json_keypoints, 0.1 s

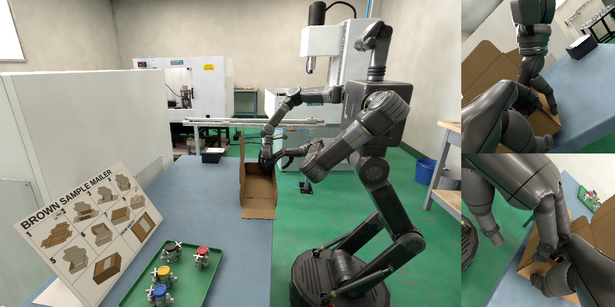R 420 -116 856, -1 0 -100, -1 100 0, 4, tips 14 41 124, 21 59 125, 5 61 124, -12 62 120, -28 64 109. L 362 -114 893, 50 1 -86, -86 -1 -50, 47, tips 15 -16 124, 21 -77 126, 4 -78 126, -13 -79 122, -27 -80 109. Base. Camera 385 1133 1409, 18 -92 -34, -98 -19 -2
{"right": {"points": [421.0, -115.5, 975.7, 420.5, -127.8, 855.7, 420.1, -103.5, 855.6], "thumb": [14.1, 40.7, 123.6], "index": [20.6, 58.9, 125.2], "middle": [4.5, 61.1, 124.2], "ring": [-12.4, 62.4, 120.2], "little": [-27.9, 63.5, 109.0]}, "left": {"points": [301.1, -115.2, 996.7, 332.9, -114.8, 876.2, 390.4, -114.2, 909.8], "thumb": [15.2, -15.8, 124.2], "index": [20.8, -76.5, 125.8], "middle": [4.0, -78.3, 125.7], "ring": [-12.6, -78.6, 121.5], "little": [-27.5, -80.3, 109.4]}, "base": [0.0, 0.0, 0.000]}

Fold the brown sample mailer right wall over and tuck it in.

{"right": {"points": [420.1, -114.6, 970.6, 419.3, -124.6, 850.6, 419.0, -104.3, 850.6], "thumb": [16.1, 59.8, 115.5], "index": [20.2, 45.0, 119.0], "middle": [4.2, 58.7, 123.4], "ring": [-12.4, 60.5, 120.2], "little": [-26.5, 61.7, 108.1]}, "left": {"points": [313.8, -109.7, 985.8, 344.3, -110.2, 865.1, 402.3, -111.5, 898.2], "thumb": [15.4, -15.4, 124.2], "index": [20.9, -78.4, 125.1], "middle": [4.4, -77.7, 126.2], "ring": [-12.6, -78.8, 121.5], "little": [-27.4, -80.1, 109.4]}, "base": [0.1, 0.0, 0.000]}
